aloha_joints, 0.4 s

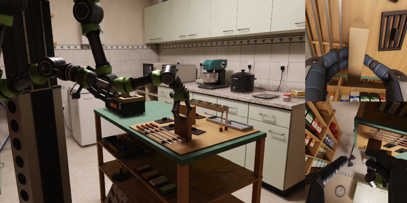R joints -11 -29 141 1 -35 -133, 439 -83 288, 53 59 -60, -84 41 -34, 34, tips 0 -26 146, 12 25 147, -12 25 147. L joints 8 8 97 -28 -75 -126, 562 329 113, 9 -5 -99, 51 86 0, 19, tips 0 18 144, 12 -18 146, -12 -18 146. Torso joints 791. Base. Camera 962 -774 440, -45 87 -20, 89 46 -2
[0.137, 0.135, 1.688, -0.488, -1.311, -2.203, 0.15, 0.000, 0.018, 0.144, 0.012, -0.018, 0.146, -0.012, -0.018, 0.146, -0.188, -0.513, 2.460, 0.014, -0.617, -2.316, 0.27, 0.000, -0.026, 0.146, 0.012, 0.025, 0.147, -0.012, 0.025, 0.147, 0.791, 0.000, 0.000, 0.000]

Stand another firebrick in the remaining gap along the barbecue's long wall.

[0.137, 0.194, 1.870, -0.472, -1.522, -2.313, 0.03, 0.000, -0.005, 0.133, 0.012, -0.001, 0.139, -0.012, 0.000, 0.139, -0.188, -0.515, 2.460, 0.015, -0.615, -2.317, 0.27, 0.000, -0.026, 0.146, 0.012, 0.025, 0.146, -0.012, 0.025, 0.147, 0.792, 0.000, 0.000, -0.001]
